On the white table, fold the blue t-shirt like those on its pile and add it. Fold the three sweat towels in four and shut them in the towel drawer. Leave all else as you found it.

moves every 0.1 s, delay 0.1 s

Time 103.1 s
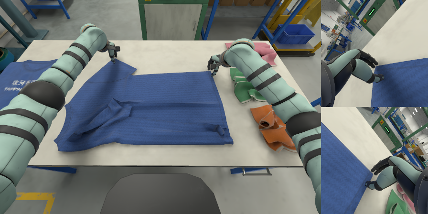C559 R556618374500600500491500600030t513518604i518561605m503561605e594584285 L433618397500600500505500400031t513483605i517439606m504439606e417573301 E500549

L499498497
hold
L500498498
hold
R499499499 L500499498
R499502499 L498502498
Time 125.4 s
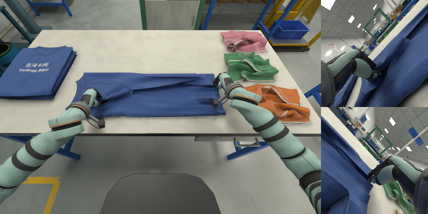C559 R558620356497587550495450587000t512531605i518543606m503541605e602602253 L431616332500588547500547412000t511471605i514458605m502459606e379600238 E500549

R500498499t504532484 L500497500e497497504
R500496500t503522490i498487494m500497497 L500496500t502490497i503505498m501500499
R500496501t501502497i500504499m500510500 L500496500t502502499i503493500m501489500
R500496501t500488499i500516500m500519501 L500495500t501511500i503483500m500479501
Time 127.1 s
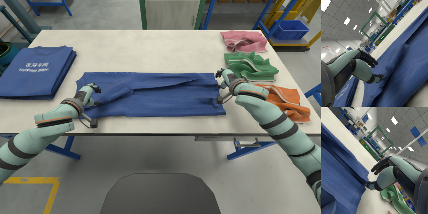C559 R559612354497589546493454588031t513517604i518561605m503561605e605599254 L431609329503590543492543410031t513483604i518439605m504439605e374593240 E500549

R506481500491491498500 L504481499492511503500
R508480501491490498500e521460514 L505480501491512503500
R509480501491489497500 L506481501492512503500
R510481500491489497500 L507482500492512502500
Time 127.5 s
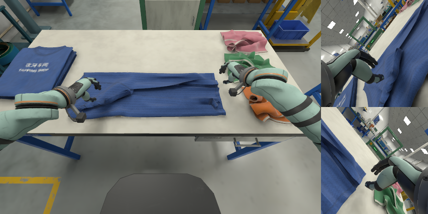C559 R562605354495594534479466592031t513517604i518561605m503561605e614585259 L433601329506595531474532409031t513483604i518439605m504439605e367579247 E500549

R511483500491489498500 L507484500492512502500
R513485501491489498500 L508485501492512503500
R514486502491489498500 L509487502492512503500
R514488502491490498500 L508490502492511502500
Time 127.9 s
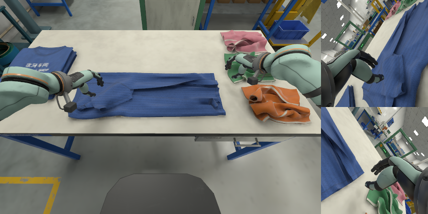C558 R567599354495598520462480590031t513517604i518561605m503561605e619570263 L437595329506598518456519412031t513483604i518439605m504439605e365566255 E500549

R512490502492492498500 L508492502493510501500
R510492501494494499500 L507494501495508501500
R507495500496495499500 L505497500497505501500
R504497499 L503498499498503501500
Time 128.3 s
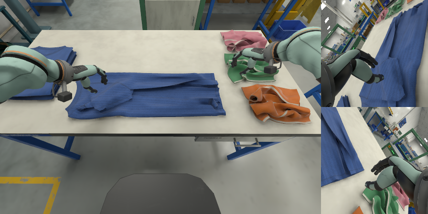C559 R572595355495600508452490587031t513517604i518561605m503561605e620563266 L440593329505600508444510418031t513483604i518439605m504439605e366562261 E500549

R501498499
hold
hold
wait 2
B500502494
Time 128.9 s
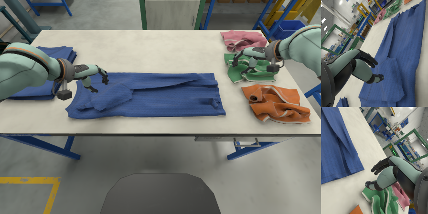C559 R573595355496600508450491586031t513517604i518561605m503561605e619563267 L441592330505600507443508418031t513483604i518439605m504439605e367561263 E500549

B499505484
B499508473
B500511463
B500515453
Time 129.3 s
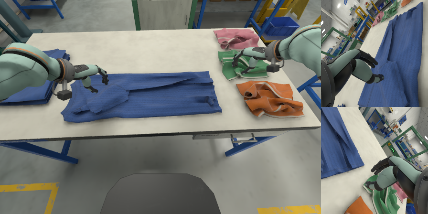C559 R573595355496600508450491586031t513517604i518561605m503561605e619563269 L440592330505600507443508418031t513483604i518439605m504439605e366561261 E500549

B499517444
B499519436
B499521431
B500523428
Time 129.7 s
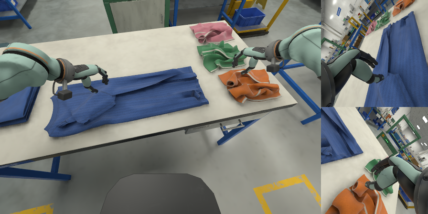C559 R573595355496600508450491586031t513517604i518561605m503561605e619563267 L440592330505600507443508418031t513483604i518439605m504439605e367561263 E500549

B500523425
B499523424
B499523425
L500498499 B500522428
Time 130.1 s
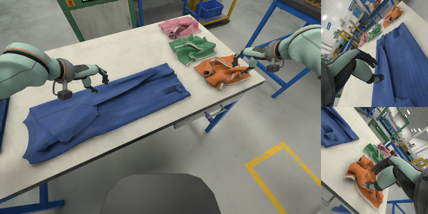C559 R573595355496600508450491586031t513517604i518561605m503561605e619563270 L441593330505600507443508418031t513483604i518439605m504439605e367561259 E500549

B500521433
B499519439
B499516446
B500514454
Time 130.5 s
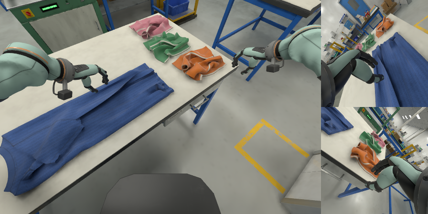C559 R573595355496600508450491586031t513517604i518561605m503561605e619563269 L441593330505600507443508418031t513483604i518439605m504439605e367562260 E500549

B500511464
B500507475
B500504487
hold
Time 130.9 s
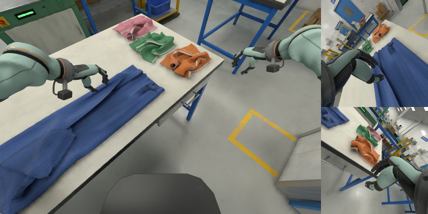C559 R573595355496600508450491586031t513517604i518561605m503561605e620563267 L441593330505600507443508418031t513483604i518439605m504439605e367562262 E500549

hold
hold
E506498
E525495
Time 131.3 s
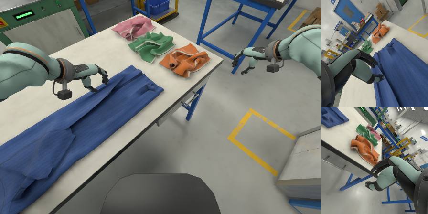C559 R573595355496600508450491586031t513517604i518561605m503561605e619563267 L441592330505600507443508418031t513483604i518439605m504439605e367561263 E500549

E547490
E557488
E546491
hold
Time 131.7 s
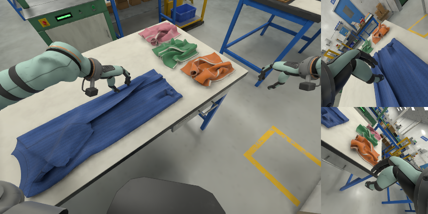C556 R594596338497600508467491594031t513517604i518561605m503561605e623563242 L459593337506600506429508430031t513483604i518439605m504439605e375562285 E511546

hold
hold
hold
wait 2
R491498500500502500500t500499500i500502500m500502500 L503499504i500499500m500499500
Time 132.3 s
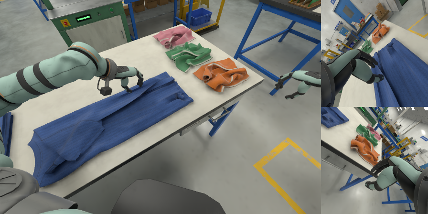C555 R600596331498600508473491596031t513517604i518561605m503561605e624563234 L466593339506600506425508435031t513483604i518439605m504439605e378562292 E514546

R482498502500505500500t500493500i500507500m500507500 L507499510500501500500t500506500i500494500m500493500
R473499504499507500500t500491500i500509500m500509500 L510499516499502501500t500509500i500491500m500491500
R465499505499509500500 L513500520499502501500t500508500
R459499505499511500500 L516501523500502501500m500496500
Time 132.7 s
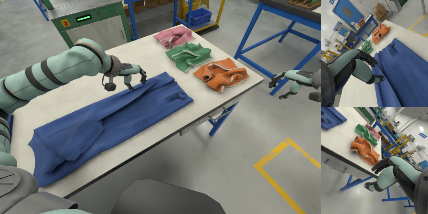C555 R593596332498600508479492598042t512512604i518566605m503567605e623564238 L468593344506600505424507436040t513487604i518434605m504434605e382564297 E514546

R456500505498513500500 L516502525500502501500
R456500505498513501500 L516503525500502501500
R456499506499513501500 L515503524500503501500
R457500505499513500500 L514504523500503501500
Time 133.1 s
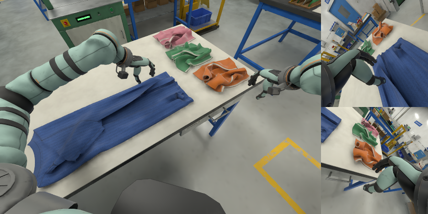C555 R574596335499600505498495600049t512508604i518570605m503570605e618566249 L476595355504600503421505439049t513491604i518430605m504430605e392567305 E514546

R458500505498513500500 L514505523500502501500
R459501506498512500500 L513507522500502501500
R460502505499512500500 L512507522500502501500
R460502505499513501500 L511507521500502501500
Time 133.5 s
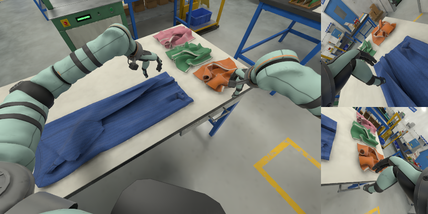C555 R556597338500600503518497598049t512508604i518570605m503570605e607568265 L482598365502600501419502442049t513491604i518430605m504430605e403569310 E514546

R461502505499513501500 L511508520500503501500
R462503505498513500500 L510509520500503501500
R463504505499513500500 L509510519
R464510505500512500500 L508513518501501500500
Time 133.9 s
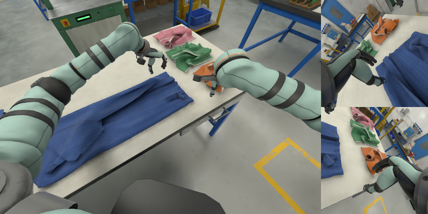C555 R538599340500600500537500593049t512508604i518570605m503570605e592568279 L487602375500600500416500446049t513491604i518430605m504430605e413570315 E514546

R466517504500511500500 L507517517501502500500
R470521503500511501500 L506519515
R474522503501510501500 L504519513501501500500
R480518502501507500500 L503515509
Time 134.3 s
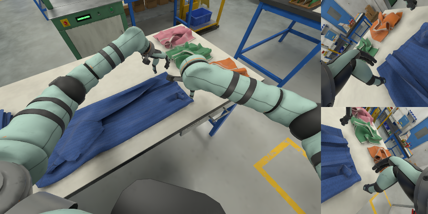C555 R523607343500600499554501584049t512508604i518570605m503570605e576570286 L490610383500600499415500448049t513491604i518430605m504430605e423572316 E514546

R486512500500505500500 L502510505
R493505499 L502504502501500500500
hold
hold
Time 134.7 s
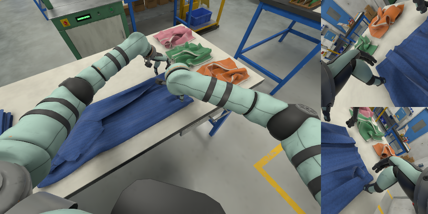C555 R517613344500600499561500580049t512508604i518570605m503570605e567573287 L491616386500600500414500449049t513491604i518430605m504430605e428574316 E514546

hold
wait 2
R501498499
R502498498 L501498498
hold
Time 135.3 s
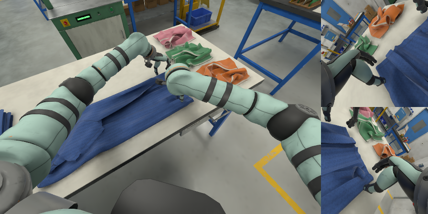C555 R517613344500600499560500580049t512508604i518570605m503570605e567573287 L491616386500600500414500448049t513491604i518430605m504430605e428574316 E514546

hold
hold
R500502499501500500500 L500500498
R500505499 L500503498
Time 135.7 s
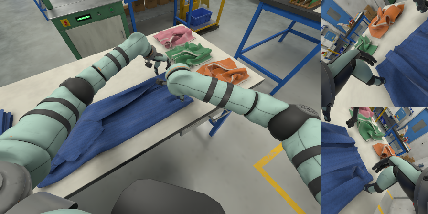C555 R517613344500600500560500580049t512508604i518570605m503570605e568573287 L491616386500600500414500448049t513491604i518430605m504430605e428574317 E514546

R499509498501501500500 L499506498
R499512497 L499508498501501500500
R499513497501501499500 L499509498
R499512498 L499509498
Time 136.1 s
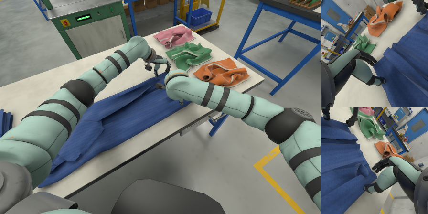C555 R516619344501600501561499579049t512508604i518570605m503570605e567575286 L491620386501600501414501449049t513491604i518430605m504430605e428575316 E514546

R499510498 L499507498
R500507498500501500500 L500504498
R500503498 L500502499
Rm500500501 L499502499500500500500
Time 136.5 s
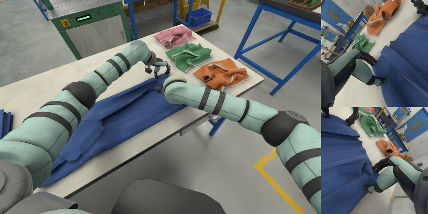C555 R516623344501600502562498578049t513509604i518570605m503571604e565577286 L491622386501600501414501449049t512491604i517430605m504430605e428577316 E514546

Rt500499501 L500502499
Rm500499501
Rt500503501i500497500m500497501 Lt500496500i500503500m500503500
R500502498t500505500i500495500m500495500 L499502499t500494500i500505500m500505500
R499502498t500504500i500495500 L498502498
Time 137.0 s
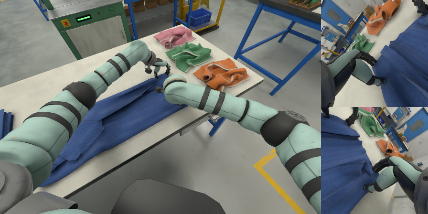C555 R516623344501600502562498578047t513510605i518569605m503570605e565578287 L491622387501600501414502449048t512491604i517430605m504431605e428577316 E514546

R499502498t500504500i500495500m500495500 L498502498t500495500i500505500m500505500
R499502498t500504500i500495500m500495500 L498502498t500496500i500505500m500505500
R499502497t500504500i500495500 L498502498t500496500i500505500m500505500
R499502497t500504500i500495500m500496500 L498502498t500496500i500505500m500505500
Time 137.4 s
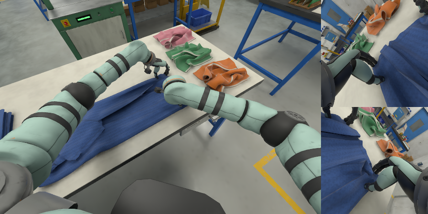C555 R515623343501600501562498578038t512513605i518563605m503564605e565578287 L490622386501600501414502449039t512487604i517435605m504436605e428578316 E514546

Rt500504500i500495500m500496501 L497502498t500496500i500505500m500504500
R499502497t500504500i500495500m500496501 Lt500496500i501505500m500504500
Rt500505500i500495500m500496501 L498502498t500496500i501505500m500504500
R499502498t500505500i500494500m500495500 L498502498t500496500i500505500m500504501
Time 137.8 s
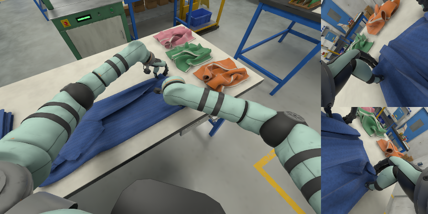C555 R515623343501600502562498578030t512517605i518559605m503559605e565578286 L489622386501600501414502449031t512484605i518440605m504441605e427578316 E514546

R499502497t500505500i500494500m500495500 L498502498t500495500i500505500m500504501
Rt500505500i500494500m500495500 L498502498t500495500i500505500m500504500
R500503498t500506500i500493500m500496501 L497502498t500495500i500506500m500505500
R499503497t500506500i500493500m500496501 L497502497t500495500i500506500m500505500
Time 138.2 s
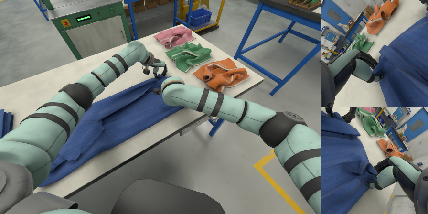C555 R514622342501600502562498578021t512520605i518553606m503554605e565578286 L489622385501600501414502449022t512480605i518444606m504446605e426578315 E514546

Rt500506499i500492499m500495500 Lt500494500i500506500m500505500
R499503497500500500500t500507500i500491499m500495500 L498503498t500494500i500507500m500505500
Rt500507500i500492499m500495500 L497503498t500494500i500507500m500505500
R499503498i500492499m500495500 Lt500493499i500507499m500505500
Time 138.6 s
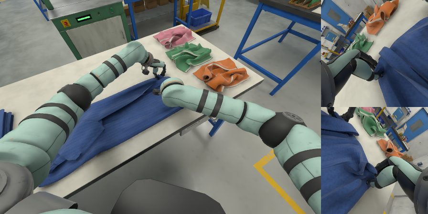C555 R514622341501600502562498578012t513524605i518547606m503549605e564578286 L488622385501600501414502449012t513475605i518451606m504451605e424578315 E514546

R499503498t500502499i499497499m500494500 Lt500492500i500508499m500505500
Rm500494500 L499503499t500494499i500508498m500506499
Rt500510498i499494498m500498499 Lt500497499i500503499m500504499
Rt501517495i499489496m500497497 Lt500488496i499508497m500505498
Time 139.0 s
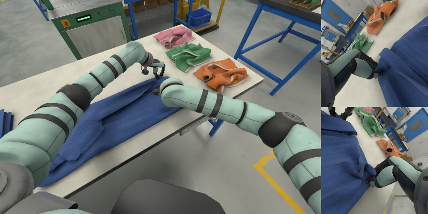C555 R513622341501600502562498578009t513524605i518545606m503545606e564579286 L487622385501600501414502449007t513474606i518455606m504454606e424578315 E514546

Rt501523492i499485494m501496496 Lt501481494i499512496m500506497
Rt502523492m501495497 Lt502476491i498515494m500508496
R501503499 Lt502477492
Rt503521493
